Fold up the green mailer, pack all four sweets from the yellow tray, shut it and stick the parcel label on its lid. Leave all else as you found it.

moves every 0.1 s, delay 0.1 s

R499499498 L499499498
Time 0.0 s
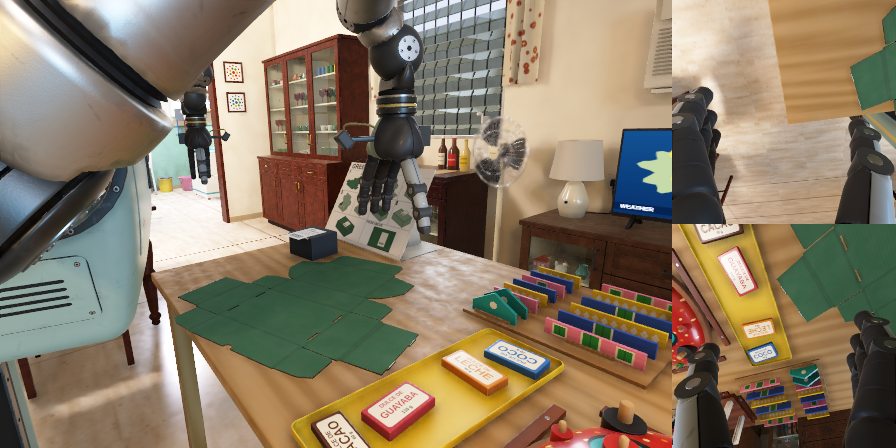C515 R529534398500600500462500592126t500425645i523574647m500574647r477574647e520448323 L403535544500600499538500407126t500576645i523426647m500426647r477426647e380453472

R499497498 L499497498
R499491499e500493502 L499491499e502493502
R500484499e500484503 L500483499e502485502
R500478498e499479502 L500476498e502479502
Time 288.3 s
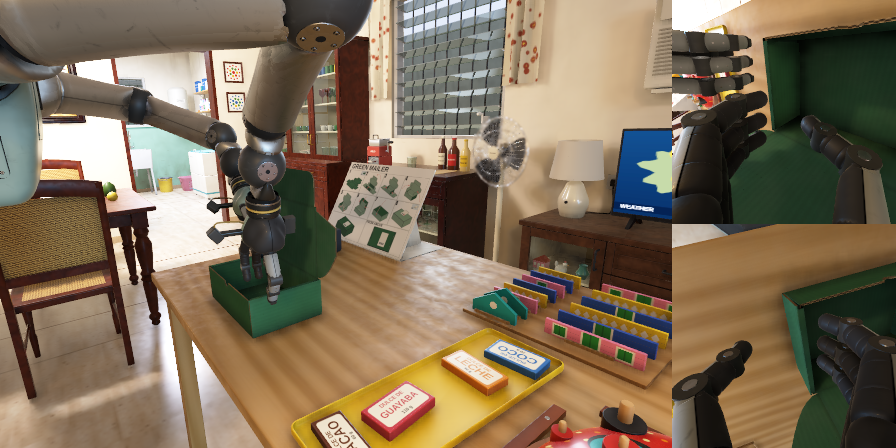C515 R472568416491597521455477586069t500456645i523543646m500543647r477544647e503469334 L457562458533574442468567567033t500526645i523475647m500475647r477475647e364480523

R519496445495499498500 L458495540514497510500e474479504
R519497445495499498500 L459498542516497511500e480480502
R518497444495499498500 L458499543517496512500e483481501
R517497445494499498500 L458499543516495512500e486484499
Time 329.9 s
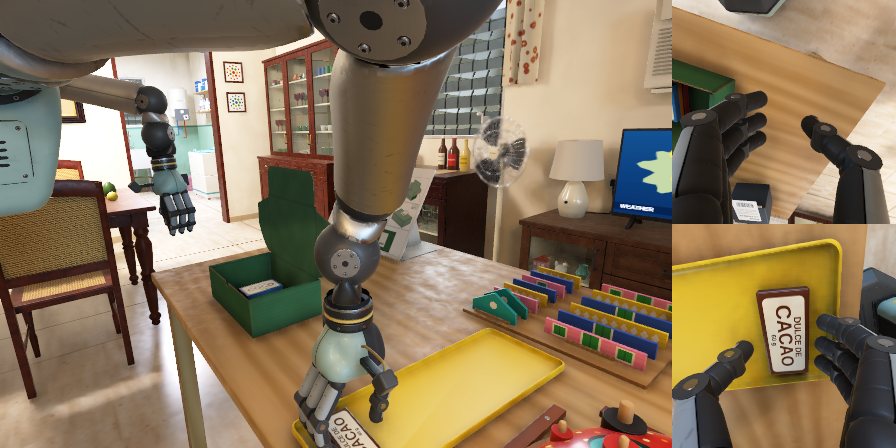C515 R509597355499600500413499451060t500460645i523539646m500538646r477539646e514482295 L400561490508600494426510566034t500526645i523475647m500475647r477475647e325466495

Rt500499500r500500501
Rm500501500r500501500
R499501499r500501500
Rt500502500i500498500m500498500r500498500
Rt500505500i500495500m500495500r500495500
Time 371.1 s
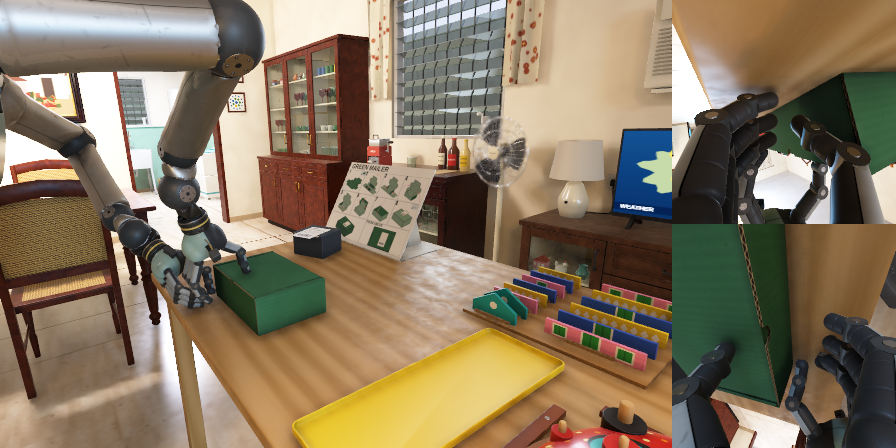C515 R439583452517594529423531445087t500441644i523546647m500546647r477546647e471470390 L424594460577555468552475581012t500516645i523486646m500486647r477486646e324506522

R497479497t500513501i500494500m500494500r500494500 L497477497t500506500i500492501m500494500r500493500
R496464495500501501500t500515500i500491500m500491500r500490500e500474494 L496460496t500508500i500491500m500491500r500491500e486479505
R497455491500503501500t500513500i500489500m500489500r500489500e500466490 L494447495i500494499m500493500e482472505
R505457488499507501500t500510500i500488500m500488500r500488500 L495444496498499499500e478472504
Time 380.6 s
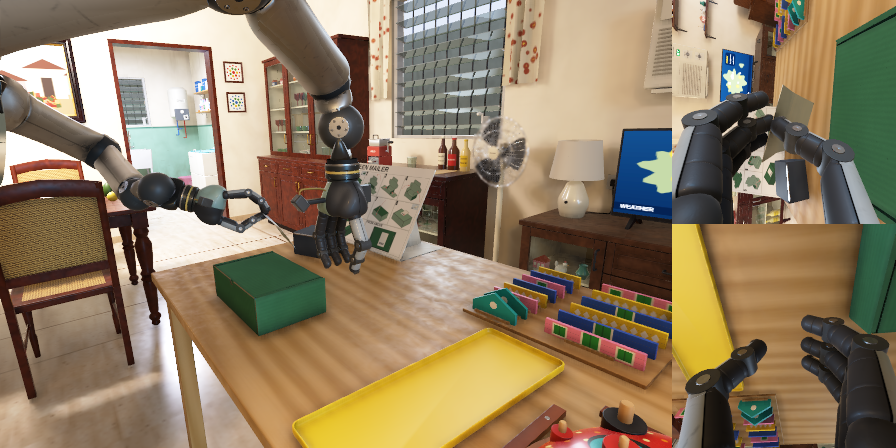C515 R509559415500600500442500582033t500473645i523525646m500524646r477525646e482461351 L460550463594533509469593479000t500496639i523477646m500485644r477477647e344514517

L499500493
hold
hold
hold
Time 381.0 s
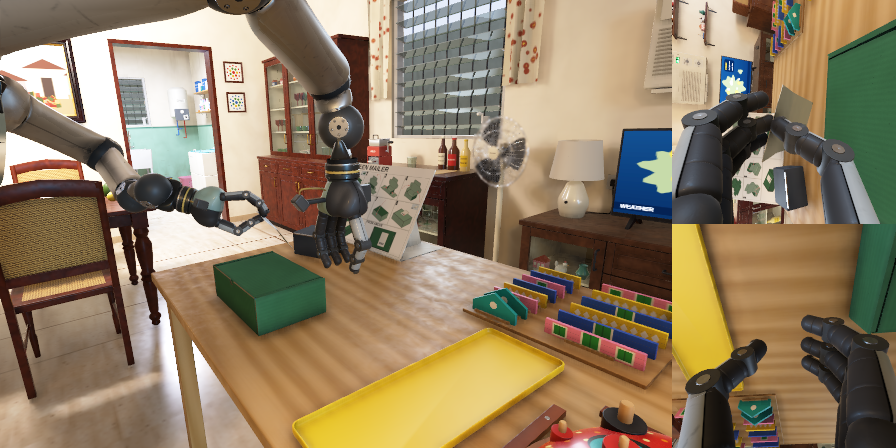C515 R509559415500600500442500582033t500473645i523525646m500524646r477525646e482461351 L460551461594533508469593479000t500496639i523477646m500485644r477477647e345514517

hold
L498499500
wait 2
L499499499
hold
R497499502 L499501499
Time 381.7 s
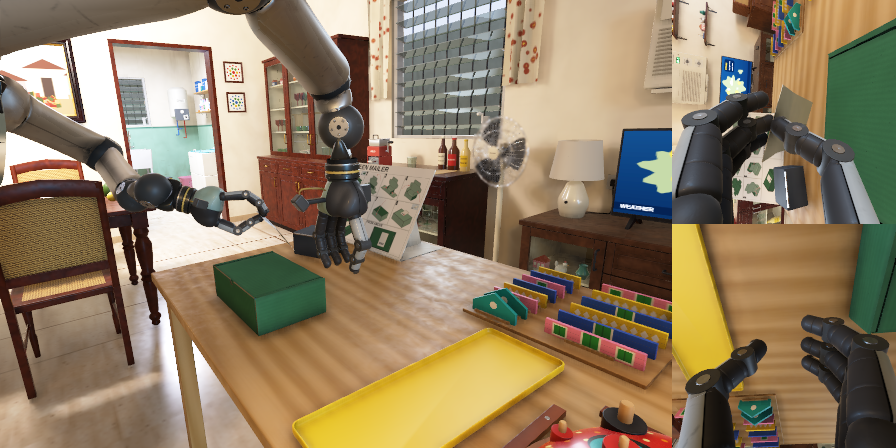C515 R509559415500600500442500582033t500473645i523525646m500524646r477525646e482461351 L460551461594533508469593479000t500496639i523477646m500485644r477477647e344514517

R488500516 L497509498500501500500
R478502531 L495519497
R473503539 L494522497500501499500e501509495
R471502541 L494520496500501500500
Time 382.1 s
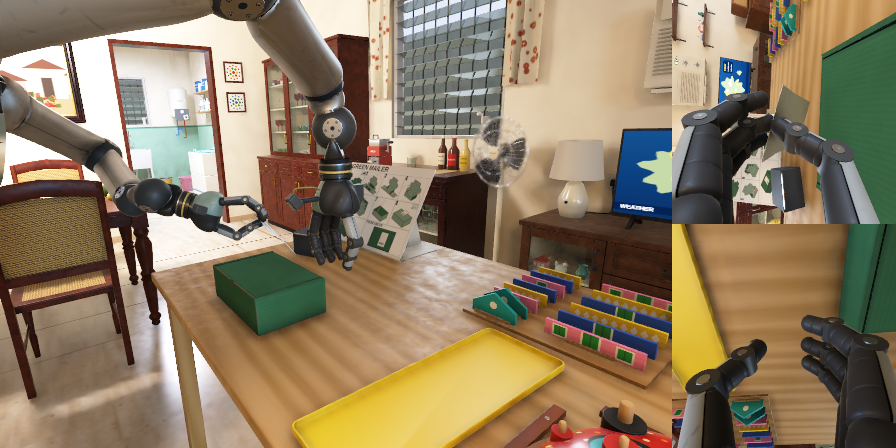C515 R503560424500600500442500582033t500473645i523525646m500524646r477525646e481462360 L459556460594533507469593479000t500496639i523477646m500485644r477477647e344517516

R472502539 L495513496
R473502538 L493509495500500502500
R473502538 L492508494500500502500
R472502539e484505539 L491510493500500502500
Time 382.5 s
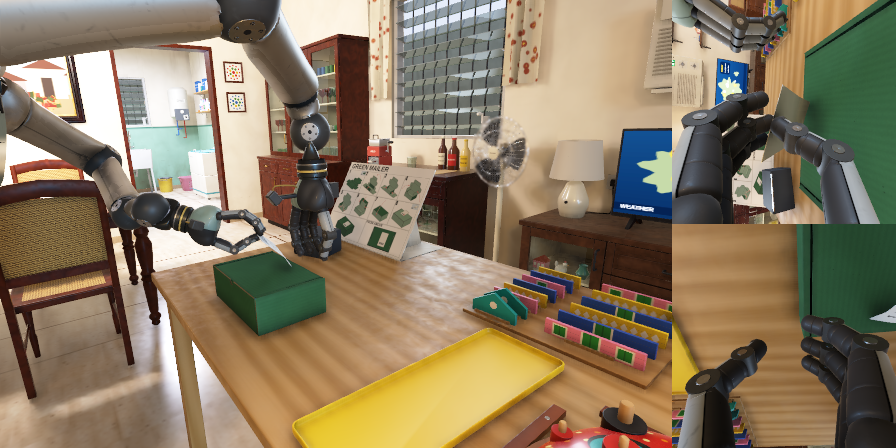C515 R491562442500600500442500582033t500473645i523525646m500524646r477525646e477465376 L457562459594535506467592479000t500496639i523477646m500485644r477477647e343519514

R473501538501501500500e482504538 L490512493500500503500
R473502538e480505537 L491513493500500504500
R474503535 L492513493500500503500
R476505531500500500500 L494513494500500503500
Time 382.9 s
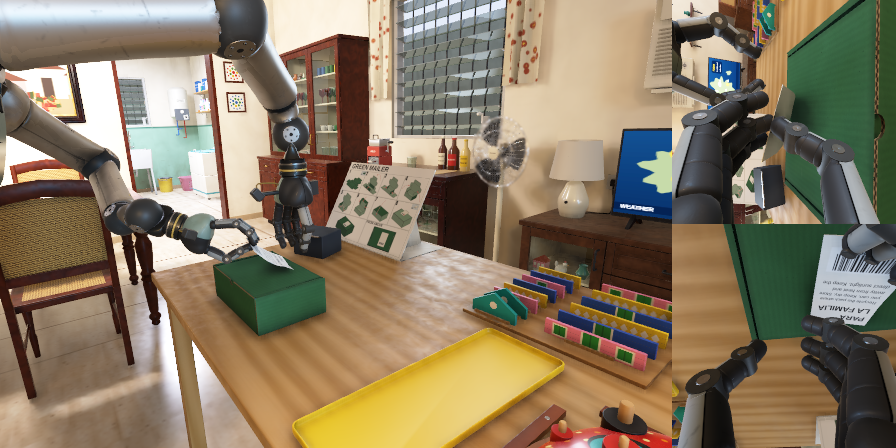C515 R480563459500600500443500582033t500473645i523525646m500524646r477525646e469466392 L453568456592539506463591479000t500496639i523477646m500485644r477477647e343522513

R479508524 L495511495
R484512516 L496509496500500502500
R490516505 L498505497
R493517498
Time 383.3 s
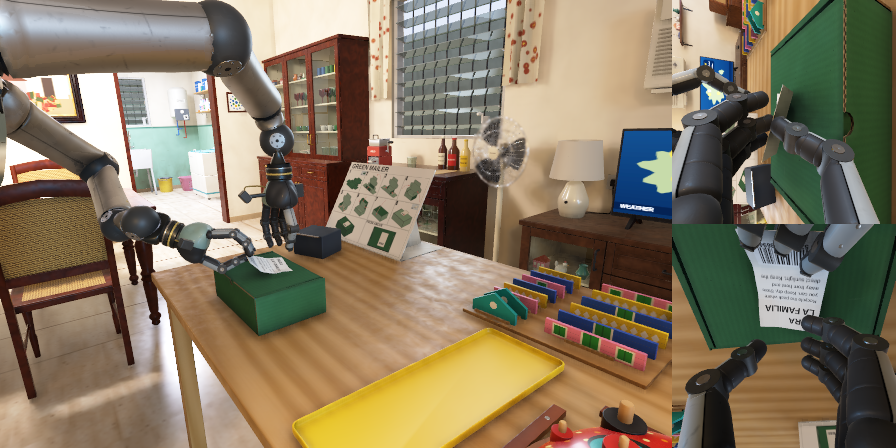C515 R472567469500600500443500582033t500473645i523525646m500524646r477525646e463471400 L451573455591542506460589479000t500496639i523477646m500485644r477477647e342524512

R497511496
hold
hold
hold
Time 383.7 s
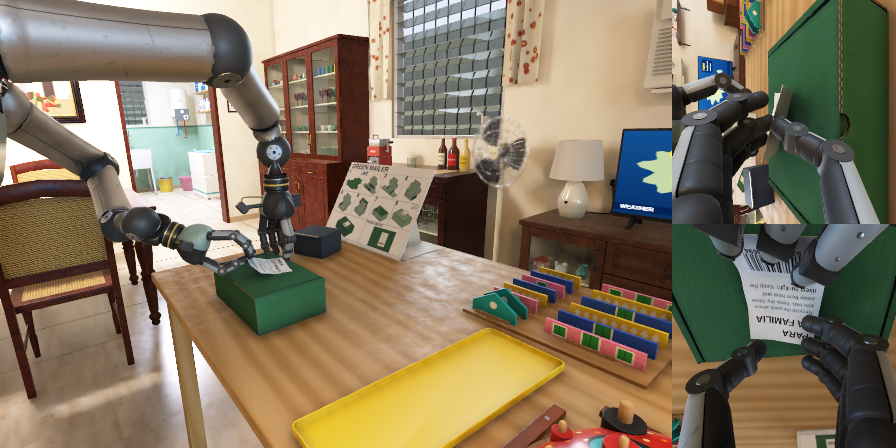C515 R471572469500600500443500582033t500473645i523525646m500524646r477525646e464473400 L451573455591542506460589479000t500496639i523477646m500485644r477477647e343524512

hold
hold
R499498498
L500500498
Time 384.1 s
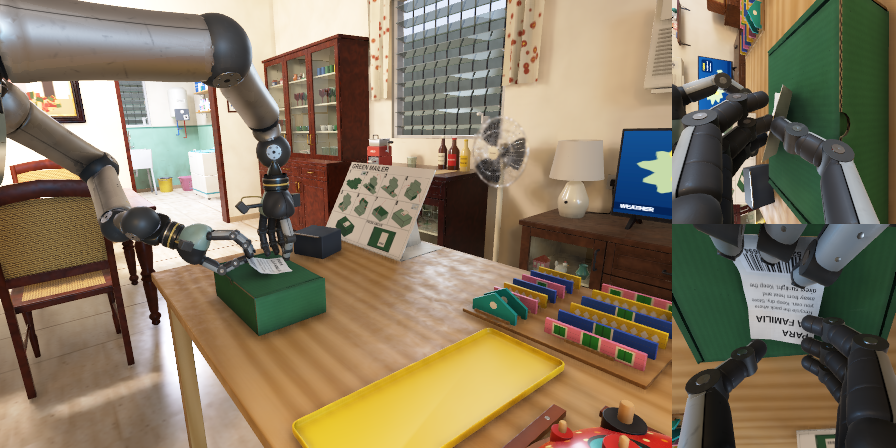C515 R471571469500600500443500582033t500473645i523525646m500524646r477525646e464473400 L451573455591542506460589479000t500496639i523477646m500485644r477477647e342524512

hold
hold
hold
L501493497500497500500
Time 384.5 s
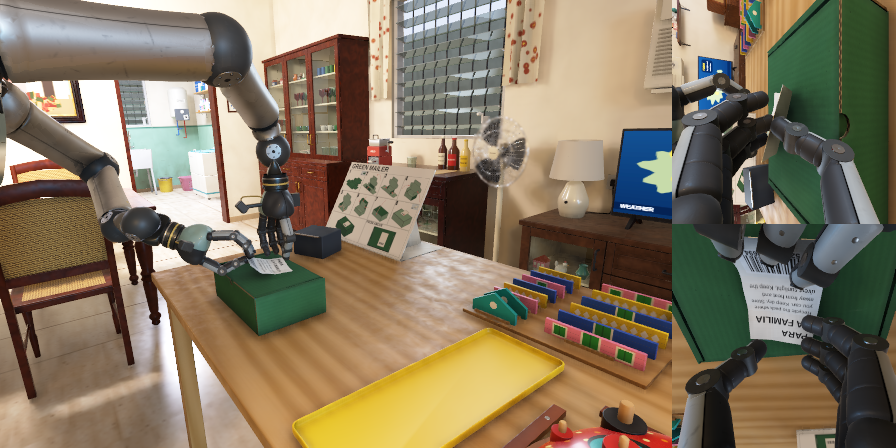C515 R471571469500600500443500582033t500473645i523525646m500524646r477525646e464473399 L451573455591542506460589479000t500496639i523477646m500485644r477477647e343524512

L502487495500494500500
L502490494500492500500e515510489
L502497493500492500500
L502505493500492500500
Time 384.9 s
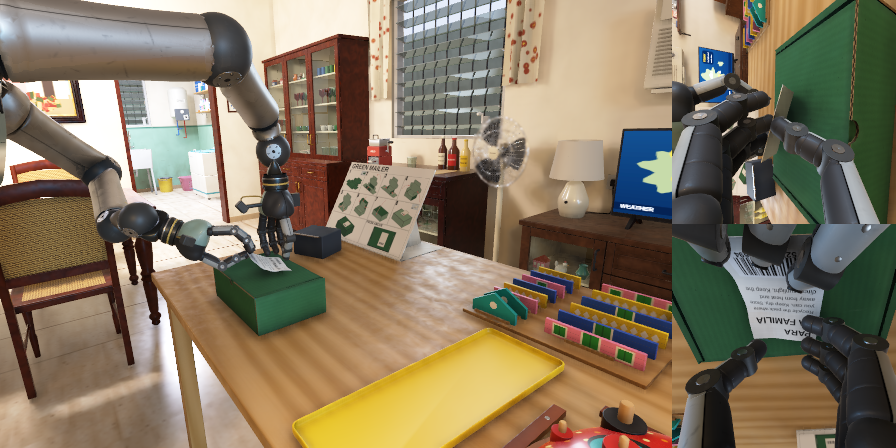C515 R471571469500600500443500582033t500473645i523525646m500524646r477525646e464472400 L452569454590542514462589475000t500496639i523477646m500485644r477477647e348528507

L501511495501493500500
L500508496501495500500
hold
hold
